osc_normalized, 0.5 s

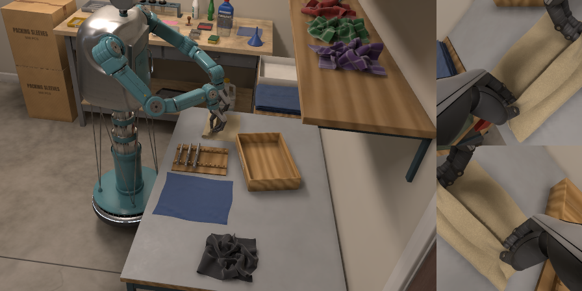R 507 -76 835, -36 -2 -93, 93 7 -36, 0, tips 16 41 123, 21 54 124, 4 52 123. L 507 101 835, -36 2 -93, -93 6 36, 0, tips 16 -39 123, 21 -53 125, 4 -53 124. Base. Camera 683 -1730 1960, -7 80 -59, 99 13 6

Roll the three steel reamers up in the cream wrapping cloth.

[0.109, 0.000, -0.028, -0.011, 0.022, 0.001, 1.00, 0.000, 0.000, 0.000, 0.000, 0.000, 0.000, 0.000, 0.000, 0.000, 0.110, 0.002, -0.032, 0.000, 0.019, 0.001, 1.00, 0.000, 0.000, 0.000, 0.000, 0.000, 0.000, 0.000, 0.000, 0.000, 0.000, 0.000, 0.000]
